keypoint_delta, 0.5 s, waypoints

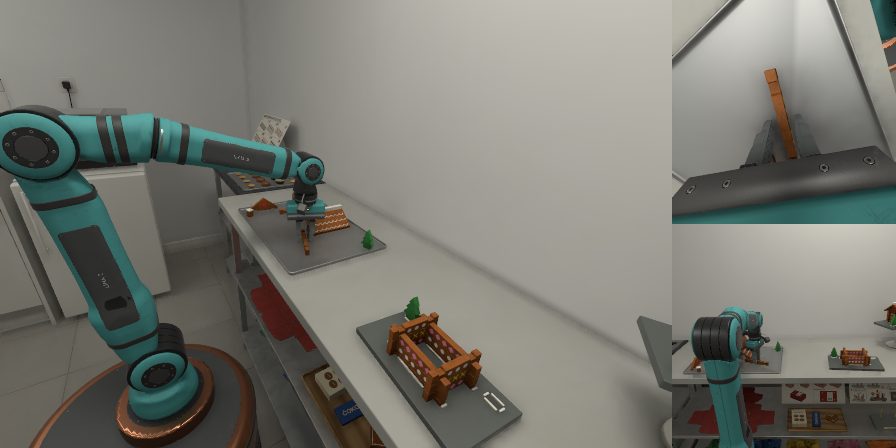R -74 447 843, 0 100 0, -98 0 -20, 28. Camera 473, 2 42 91, 100 -5 0

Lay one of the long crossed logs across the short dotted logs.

R500500500488500498512500503
